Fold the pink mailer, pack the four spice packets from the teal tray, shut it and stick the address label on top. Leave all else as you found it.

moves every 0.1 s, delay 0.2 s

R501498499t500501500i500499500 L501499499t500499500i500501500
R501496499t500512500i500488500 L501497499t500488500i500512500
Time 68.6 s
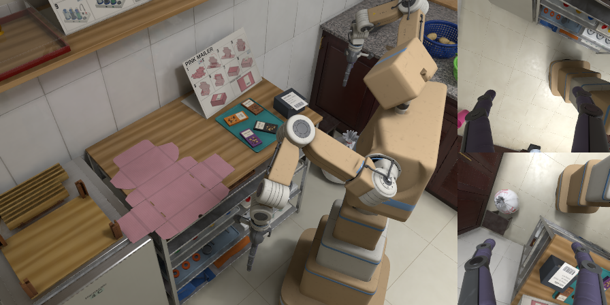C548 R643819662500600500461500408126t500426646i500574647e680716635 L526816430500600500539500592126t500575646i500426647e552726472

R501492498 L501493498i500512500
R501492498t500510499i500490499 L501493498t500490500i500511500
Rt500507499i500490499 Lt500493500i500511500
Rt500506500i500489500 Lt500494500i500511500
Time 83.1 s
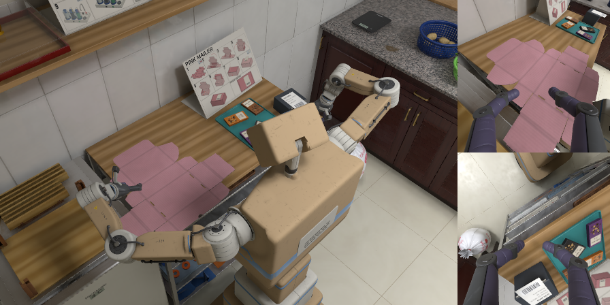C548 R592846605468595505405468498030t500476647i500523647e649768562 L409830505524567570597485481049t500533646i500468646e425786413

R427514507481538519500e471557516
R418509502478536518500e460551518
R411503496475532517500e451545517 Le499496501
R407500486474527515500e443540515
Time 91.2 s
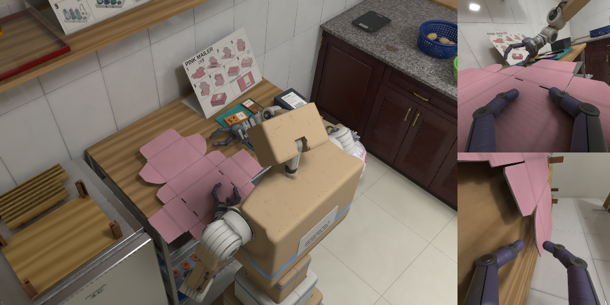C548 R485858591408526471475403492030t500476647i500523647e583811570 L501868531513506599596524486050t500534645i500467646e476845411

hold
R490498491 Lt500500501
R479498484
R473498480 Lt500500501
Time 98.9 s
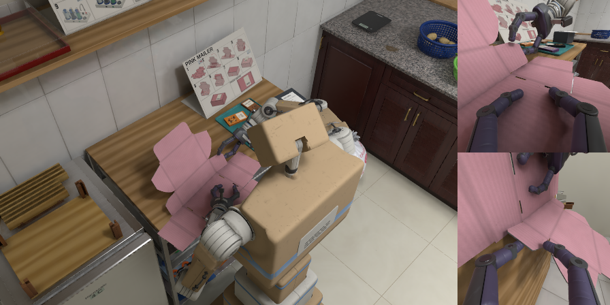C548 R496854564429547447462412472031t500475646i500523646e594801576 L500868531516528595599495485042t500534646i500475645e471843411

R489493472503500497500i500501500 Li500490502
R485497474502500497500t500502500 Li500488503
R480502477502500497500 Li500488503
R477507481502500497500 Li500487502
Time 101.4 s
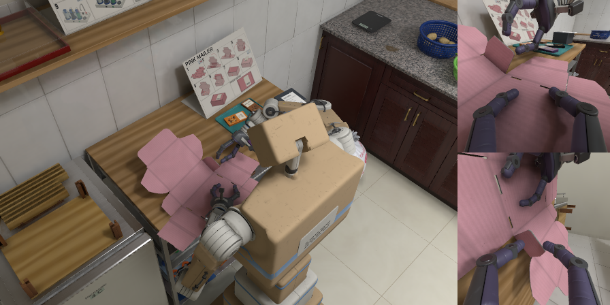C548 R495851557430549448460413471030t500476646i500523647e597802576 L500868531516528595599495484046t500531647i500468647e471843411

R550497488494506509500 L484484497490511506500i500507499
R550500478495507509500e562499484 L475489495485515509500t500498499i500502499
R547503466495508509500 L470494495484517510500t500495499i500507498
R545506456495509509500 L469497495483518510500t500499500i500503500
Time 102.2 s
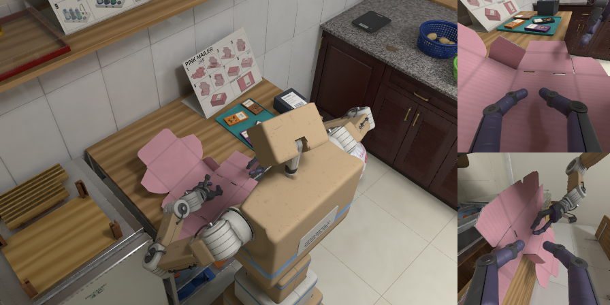C548 R531853535412526461476403489030t500476646i500523647e640801563 L482863529537564568586504449015t500516645i500484645e443820428

R501526450498506504500 L472497496482518510500
R490530453499505503500 L478498496486514508500
R485530455500504502500 L489502497493507504500
R480524462500503501500e480538477 L497506498
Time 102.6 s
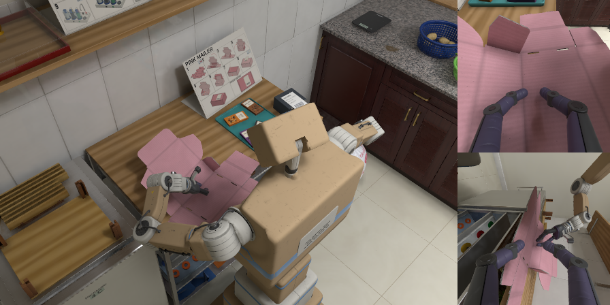C548 R534862518407519468482402494030t500476646i500523647e641815553 L472863527540580544573501432019t500518646i500482647e439804444

R472511479 L501508498
R466502493 L501508499
R467498500 L500507500
R470497502 L500507499
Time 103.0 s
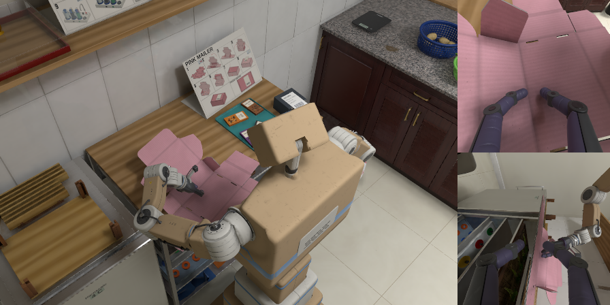C548 R523870505406517472483401495030t500476646i500523647e632828546 L470866526540583540571500429018t500518646i500483646e440804446

R473497503 Li500497501
R479491502500499499500
R490481501501499497500 L501505498499500501500i500496501
R496474501502499496500
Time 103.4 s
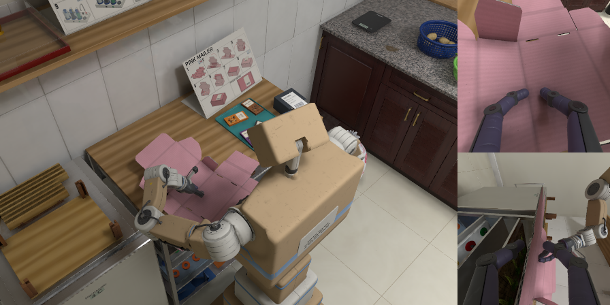C548 R512869506406518472483402495030t500476646i500523647e624832546 L470866527540582540570500429018t500519646i500484646e440804446

R496471502502498495500 Li500496502
R493472505502498494500t500503499 Li500496502
R489474509502498494500t500504499 Li500499500
R485476512502497494500t500506498 L499508499t500503502i500501499
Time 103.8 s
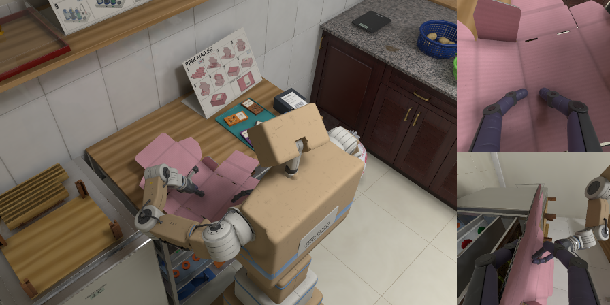C548 R510860507408524470477403493034t500473647i500523647e623828552 L471866527540582540570500429019t500517645i500481647e440804446

R483479515502497494500 Li500502499
R481482516502498494500t500507498 Lt500505504
R478487518503498493500t500507498 Lt500507504
R477492519504497492500t500508498 Lt500510505
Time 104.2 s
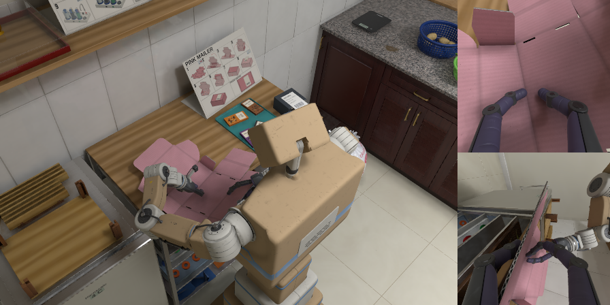C548 R504851513412535467467406488033t500474646i500523647e616823560 L471864527541582540570500429015t500513643i500481646e440803447

R476496519504496490500 Lt500513506
R476500518504496489500 Lt500517508
R478503516504497490500 Lt500522509
R486503510503497493500t500504500 Lt500525510
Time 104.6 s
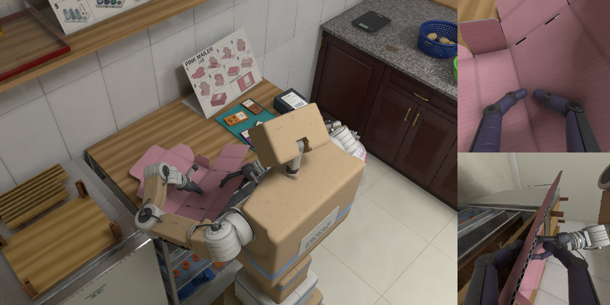C548 R496850519418546466457411483029t500478645i500523647e602817568 L470864528540582541570501429008t500506640i500482646e440803447

R490501504t500503500 Lt500529511
R496498496499499502500 Lt500533511
R505495488497501507500e516507495 Lt500537512
R513493482495502511500 Lt500539511
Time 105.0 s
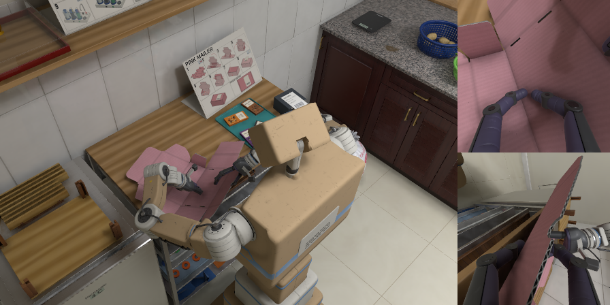C548 R493851523423554467450416479030t500476646i500523647e599815569 L470864528539582541571502429006t500504639i500482646e440803446

R519494479495502512500 Lt500539510
R522498480496503511500 Lt500539509
R521502481497503509500
R518505483498502507500t500509498 Lt500535506
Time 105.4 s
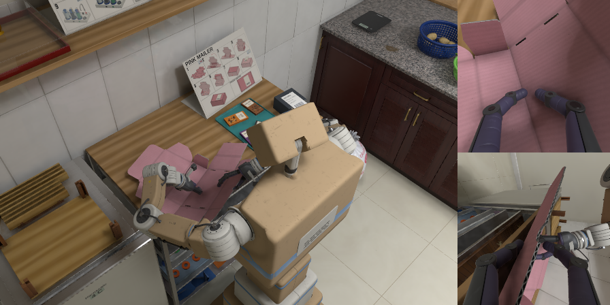C548 R499850516415540467462408486033t500474647i500523647e612821563 L469864528540582541571501429014t500512643i500482646e440803446

R516509485498502506500t500510497
R512508489
R507504494t500511497 Lt500523504
Lt500519504
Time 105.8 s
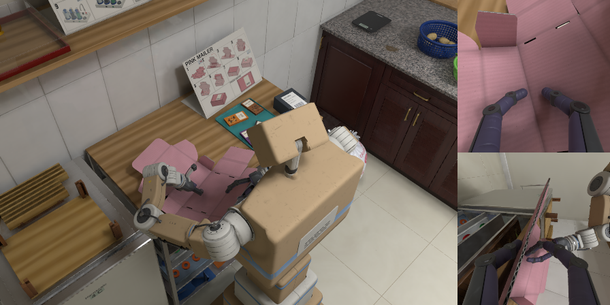C548 R506853510410531468471405490033t500474647i500523647e620826556 L469864528540582540571500429027t500525647i500482646e440803446

Rt500510497 Lt500517504
Rt500510497 Lt500515504
Lt500513503
Rt500510497 Lt500512503
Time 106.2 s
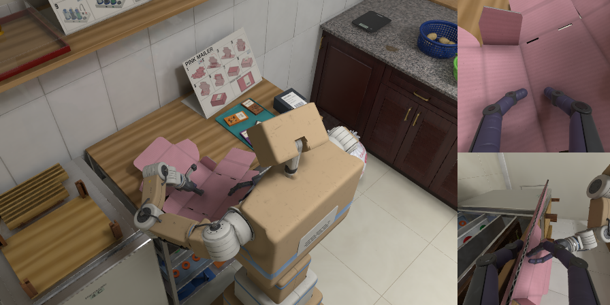C548 R507854509410531468471405490031t500476646i500523647e621826556 L469864528541582540571499429027t500525647i500482646e440803447

Lt500510503
L504505495t500509503
Rt500509497 L503490495t500508503
R500502499500497502500 L505484494500498502500t500508503
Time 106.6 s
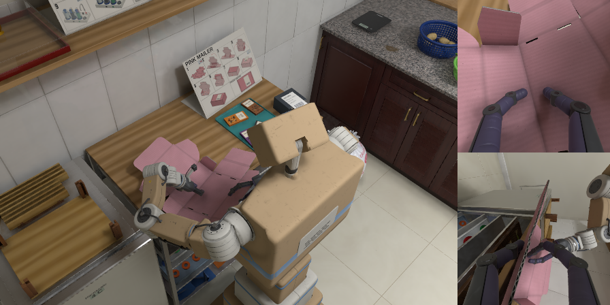C548 R507854509410530468471405491026t500481645i500523647e621826556 L470864527541583539570499429025t500524648i500482646e440803447

R501511499499492504500t500500499 L508488492501493501500t500501500e494501489
R503517500498487505500t500493502 L511497489501490500500t500491497
R503519501497486505500t500492503 L511502488501488500500t500489496
R503518501498489504500t500494502 L510502489500488500500
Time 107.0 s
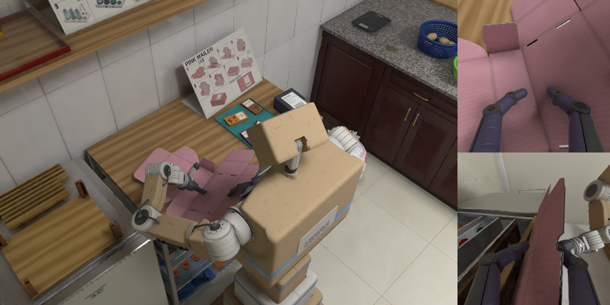C548 R507857509412525459477403489024t500483644i500523647e620825557 L473861524536583542576500435029t500527649i500482646e438804442

R502518499499494502500 L511502488500489500500t500496499
R502518498 L509501490500492500500
R501518498
R506514499500500500500i500497499 L501499498500499500500
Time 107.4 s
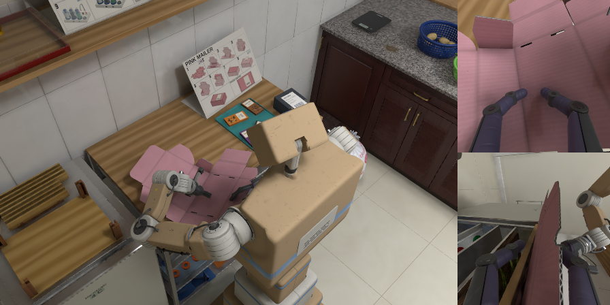C548 R508865509416521450482402490032t500477646i500525647e617826557 L476862520529583548585500448021t500519646i500482646e438808437

R516508502500500501500i500496499
R525503503500500501500i500495499
R528500503499500502500i500494499 L501499499
R522500502i500494499
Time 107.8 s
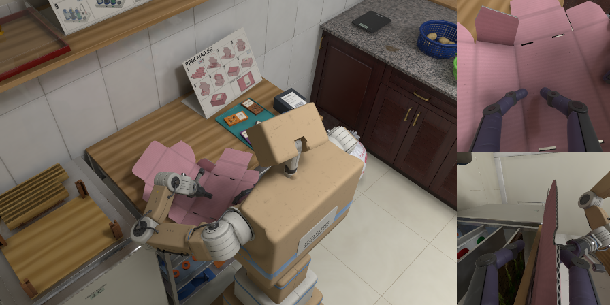C548 R514869510416519450484402490033t500477646i500526647e621826556 L477862520529583548586500449020t500519646i500482646e438808437

R511499501i500494499
Ri500499500
Ri500502500
hold
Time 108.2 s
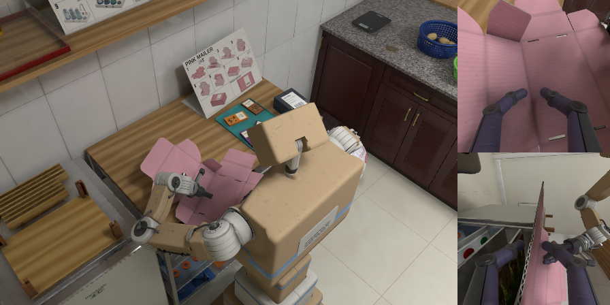C548 R519869511416517449485402491027t500477646i500520646e625824556 L477862520529583548586500448020t500519646i500482646e438808437

hold
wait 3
R500500499
hold
hold
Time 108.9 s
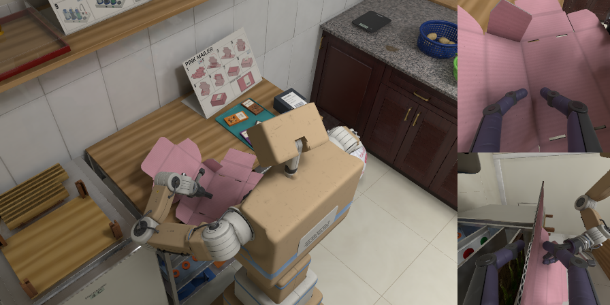C548 R519870511416518449485402491029t500477646i500523646e625824556 L477862520529583548586500448020t500519646i500482646e438808437

hold
L512500510500495500500
L524501521500490500500
R501499500 L530501526500488500500
L528501524501489500500e527514527
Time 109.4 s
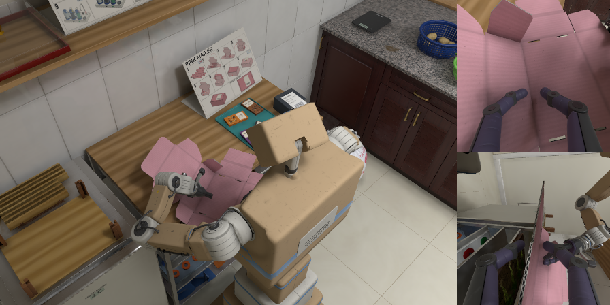C548 R519870511416518449485402491029t500477646i500523646e625824556 L480862523527583549588500452020t500519646i500482646e441810442

L518505515501493500500e522516515
L507508504
L500508499
L500508498
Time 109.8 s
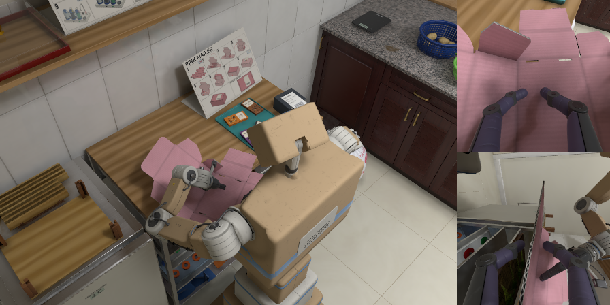C548 R519870511416517449485402491029t500477646i500523646e625824556 L489864532521583552593500464020t500519646i500482646e449815449

L500506499
R501499500500499500500 L500506498
R506499502500497500500
R510499505500494500500 L500506499499500501500
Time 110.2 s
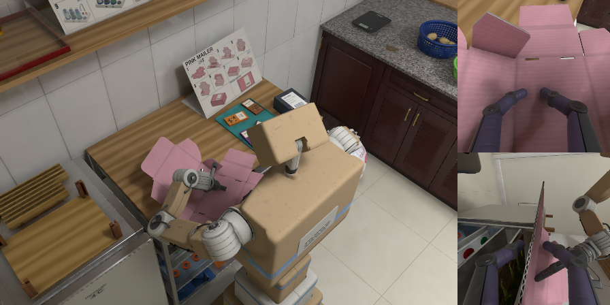C548 R520870511416517449485402491029t500477646i500523646e625824556 L489866532521582553593500464020t500518646i500481646e449816448

R511500505500494500500 L499506500499502501500t500498500i500503500
R509500504500496500500 L498506501499504501500t500495499i500508498
R507499501 L496506503499506501500t500493498i500511497
R504499499500501500500 L494506504500507501500
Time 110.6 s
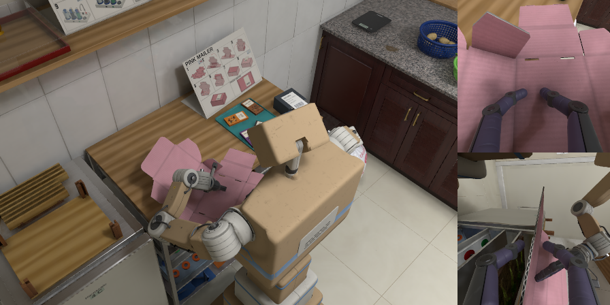C548 R523870513419517444485402490029t500477646i500523646e625821558 L489866532522583552592500462019t500518646i500482646e449816448

R498499495500505500500 L493505505500509501500t500502501i500494502
R491499492500508500500 L492505505500510501500t500504502
R487499491500510500500 L491505505500511501500t500504503
R485499491500511500500e499511489 L492505506500511502500t500502502
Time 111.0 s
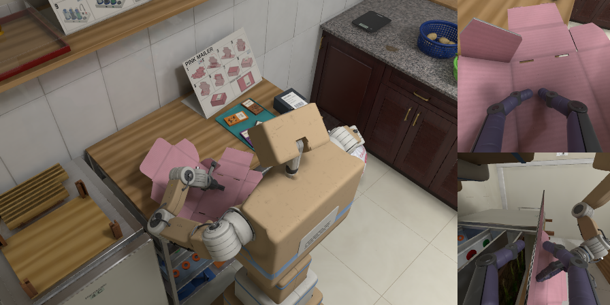C548 R524870512417517447485402491029t500477646i500523646e627822556 L487867534528583549587499451013t500517645i500488645e448813450

R485499492501512500500 L492506506500511502500i500496501
R485499492501511500500 L492507506500510502500t500496500i500499500
R486499493500510500500 L493507506500509502500t500493499
R487499494500509500500 L493507505500508503500t500489499
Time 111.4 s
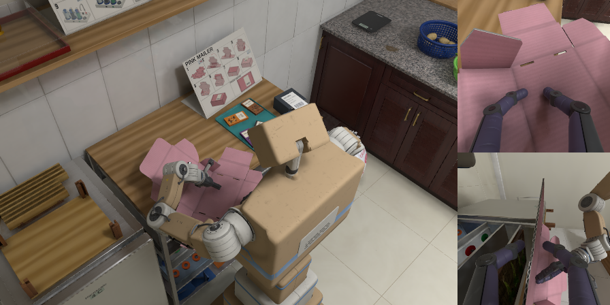C548 R517870509410517460484402493029t500477646i500523646e626828551 L485866536537582543578498438028t500527648i500482646e449808455

R489499495500508500500 L494507504501508503500t500489498
R491498496500507500500 L493507503501506503500t500488498
R495498497 Lt500487497
Lt500488497
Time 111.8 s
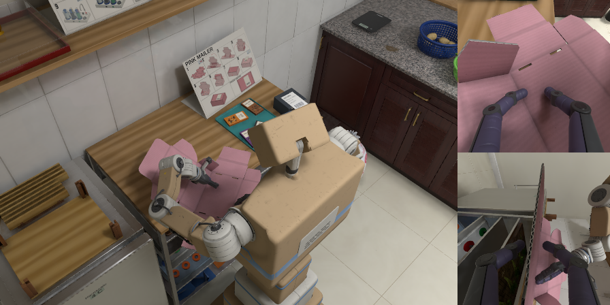C548 R512870507406517471483402495029t500477646i500523646e625832545 L484866539542582539570498429025t500524647i500482646e450804459

R500499499
hold
Li500499501
hold
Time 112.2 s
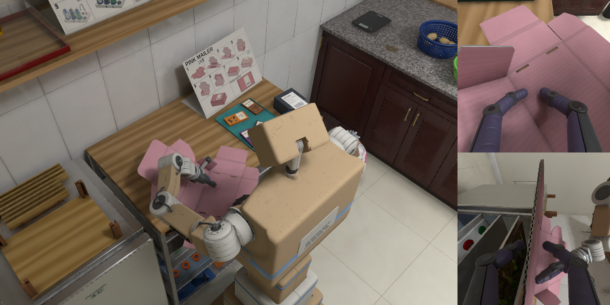C548 R511870507405517473483402496029t500477646i500523646e625833545 L483866539542582538569499427017t500516646i500483646e450804460

R501499500 Lt500495499
R510500503500498501500
R520500507499495502500 Lt500496499
R526500511499494502500 Li500498502
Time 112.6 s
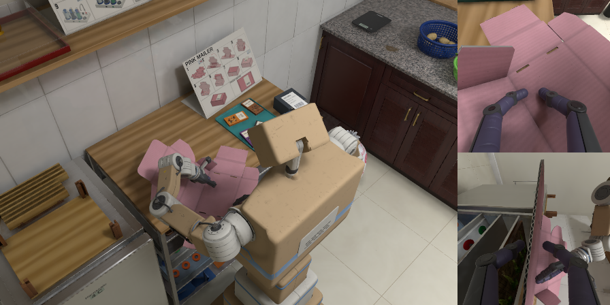C548 R513870508405517473484401495029t500477646i500523646e626832545 L483866539541582539569499427017t500516646i500483646e450804460

R524500513499494502500 Lt500497500
R518500518499493503500
R514499522499492504500 Lt500498500
R511497525499491504500 Li500497502
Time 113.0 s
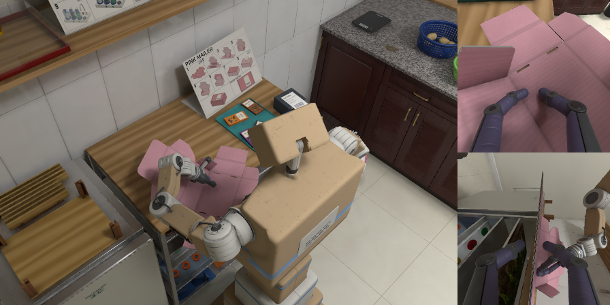C548 R523870514408513464487401496029t500477646i500523646e631825551 L483866539541582539569500428016t500516646i500484646e450804459

R510497524499492503500 Lt500499500i500496502
R506498515
R502499505500498501500 Li500495501
Lt500499500
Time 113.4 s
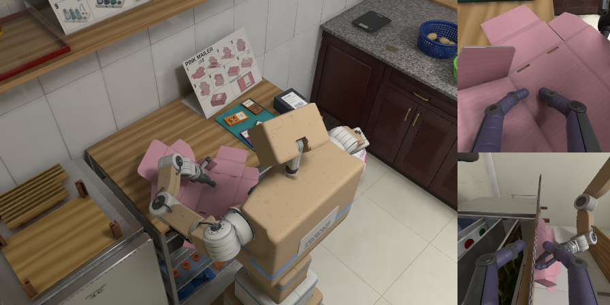C548 R527870523411509454492400496029t500477646i500523646e631821556 L483866539541582539569500428016t500517646i500484647e450804459

Lt500500499i500494502
Rt500505500i500496500 Lt500501500i500494502
hold
Rt500505500i500496500 Li500493502
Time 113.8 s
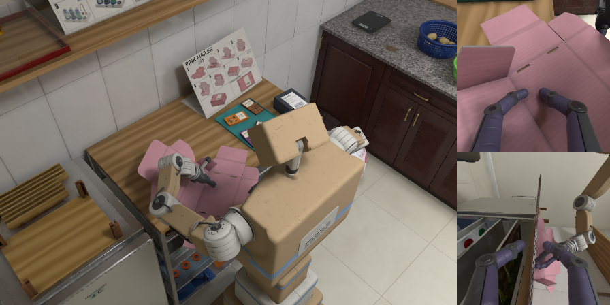C548 R527870523412508454493400496025t500479646i500521646e630821556 L483866539541582539569500428016t500517645i500484646e450804459

Rt500505500i500496500 Lt500501501
Rt500505500i500496500 Li500492502
Rt500505500i500496500 Lt500502501
Rt500505500i500496500
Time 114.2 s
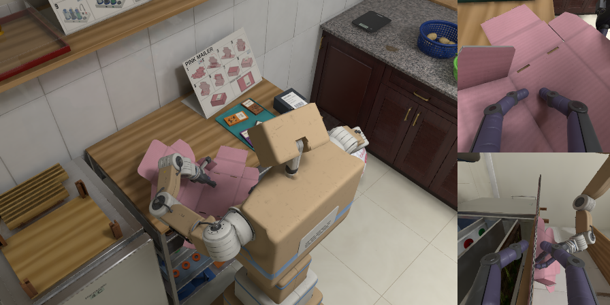C548 R527870523412508454493400496014t500486646i500516646e630821556 L483866539541582539569500428016t500517645i500484646e450804459

Rt500505500i500496500 Li500491503
Rt500505500i500496500 Lt500503502
Rt500505500i500495500
Rt500504500i500495500 Li500491503
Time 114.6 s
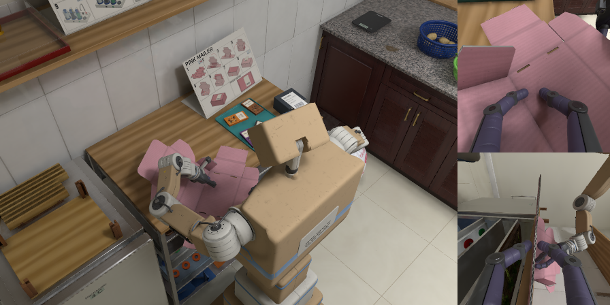C548 R527870523412508454492400496004t500492646i500512646e630821556 L483866539541582539569500428017t500517645i500483646e450804459

Rt500499500i500495500 Lt500504502i500491503
Rt500503498i500496498
Rt500509496i500489495 Li500491503
Rt500514493i500483491 Lt500505502
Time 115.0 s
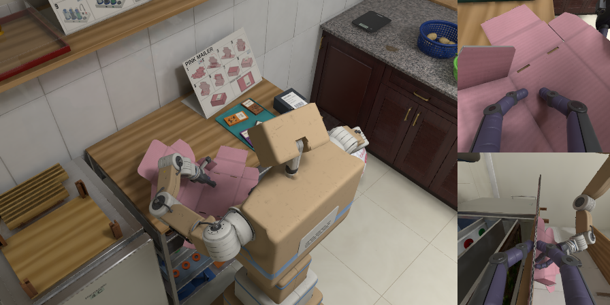C548 R527870523412508454493400496000t500492646i500509647e630821556 L483866539541582539569500428018t500517646i500483646e450804459

Rt500514493i500482490 Li500490503
Rt500514493i500481490
hold
hold
Lt500505501
hold
Lt500506501
Lt500506502
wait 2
L501490495500501501500t500511502i500483502
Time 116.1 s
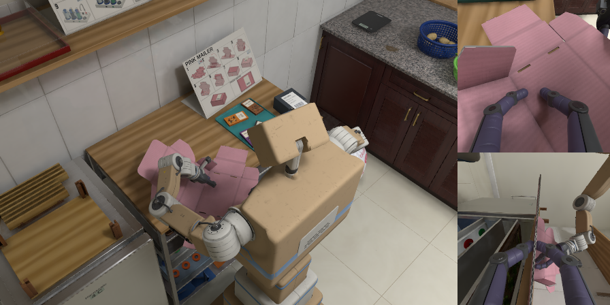C548 R527870523412508454492400496000t500494645i500508646e630821556 L483866540541582539569500428019t500518646i500483646e450804459

L502475490501502500500t500512502i500482502
L502467478507504499500t500505500i500491500
L501473462513507499500t500497499i500505499
L500481450517510499500t500495499i500509499
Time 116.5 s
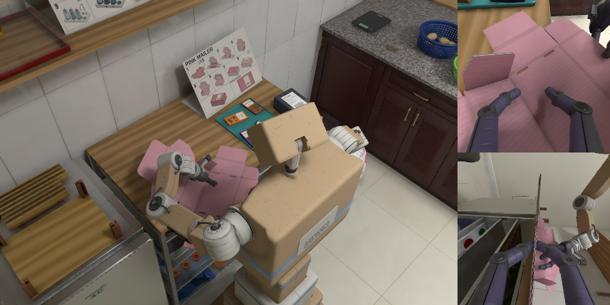C548 R527870523412508454493400496000t500494645i500508646e630821556 L483857534542580543566505425044t500528647i500468648e446804454

L500486446518511498500i500508498
L499489445518511497500e483514428
L499491445518511498500i500502499
L499492444518511499500
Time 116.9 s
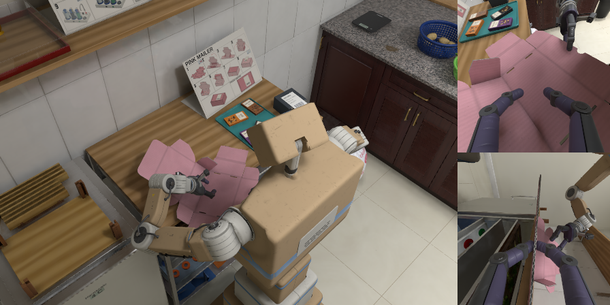C548 R527870523412509454492400496000t500494645i500508646e630821556 L483852515549569554557521421031t500524646i500476647e437812427

L498493444518511500500
L497496446518511501500
L495499447519510503500
L494502448519509505500
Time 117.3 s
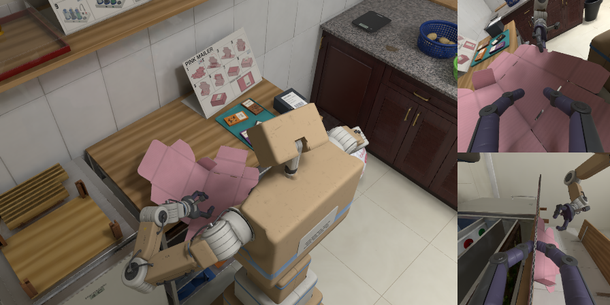C548 R527870523412509454492400496000t500495645i500508646e630821556 L482850493557555561545542421030t500524646i500477646e436811396

L494503449519509506500
L494504449519509506500
L494504450519508506500
L495507453518507507500
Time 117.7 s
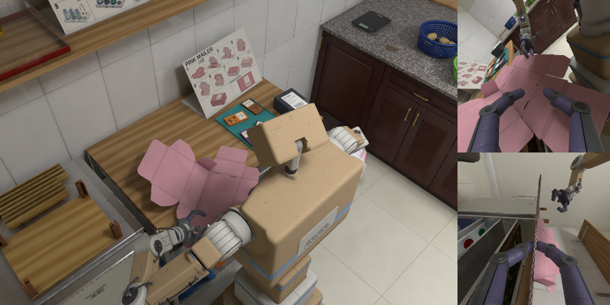C548 R527870523412509454492400496000t500495645i500508646e630821556 L480851472561542567531565430030t500524646i500477646e441799373

L496511454519506508500
L498515459519504508500
L499519464519503509500
L501525478518502509500
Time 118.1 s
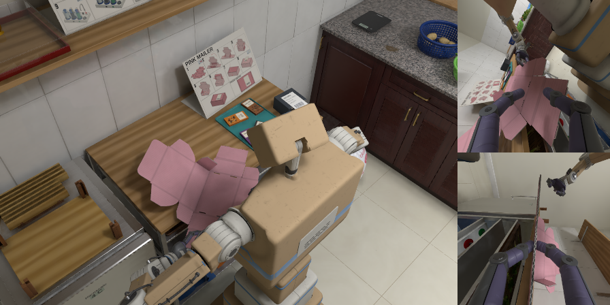C548 R527870523412509454492400496000t500495645i500508646e630821556 L478856452563529572516586451030t500524646i500477646e443787365

L503530493518502509500
L506528505518502509500
L509522511518503510500
L513512516516502509500
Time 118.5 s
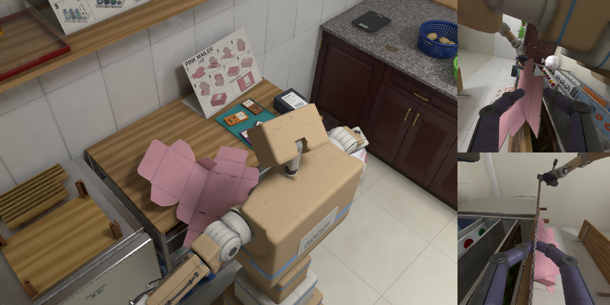C548 R527870523412509454492400496000t500495645i500508646e630821556 L479866449562519576505596473030t500524646i500477646e446799366

L517506519514502507500
L518503521508501504500
L517502519
L511500512500500501500
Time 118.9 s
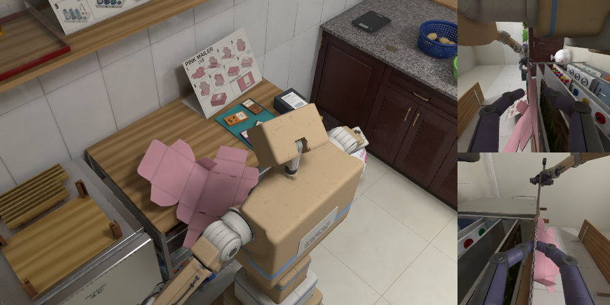C548 R527870523412509454492400496000t500494645i500508646e630821556 L485870457562509578495600492030t500524646i500477646e449811370

hold
hold
hold
Lt500494499i500504500
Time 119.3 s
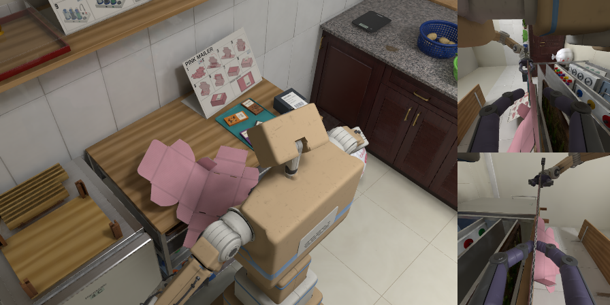C548 R527870523412509454492400496000t500495645i500508646e630821556 L487870460562510578494600492030t500524646i500477646e450812371

hold
Lt500494500i500504500
Lt500496500i500504500
L501499500t500496500i500504500
Lt500495500i500504500
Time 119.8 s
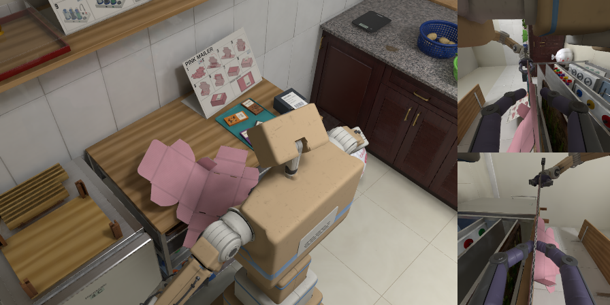C548 R527870523412509454492400496000t500495645i500508646e630821556 L487870460562510578494600492020t500518646i500481646e450812371

Lt500496500i500504500
Lt500495500i500504500
Lt500495500i500504500
Lt500495500i500504500
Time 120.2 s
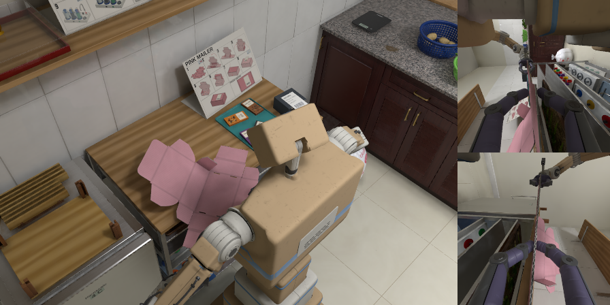C548 R527870523412509454492400496000t500495645i500508646e630821556 L487870460562510578494600492009t500511646i500486646e450812371

Lt500495500i500504500
Li500504500
Lt500499500i500501500
Lt500495497i500508496
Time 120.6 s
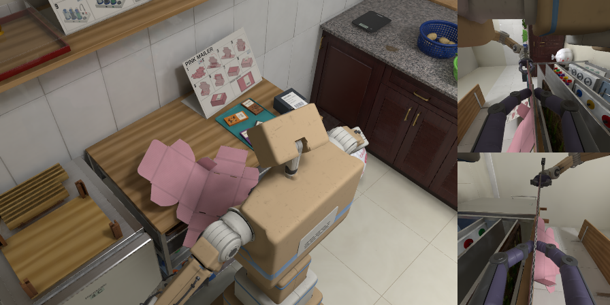C548 R527870523412509454492400496000t500494645i500508646e630821556 L487870460562510578494600492000t500506646i500490646e450812371

Lt500490495i500515493
Lt500486493i500520490
Lt500487493
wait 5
L501499500
hold
hold
R501498499 L501495500
L501490500
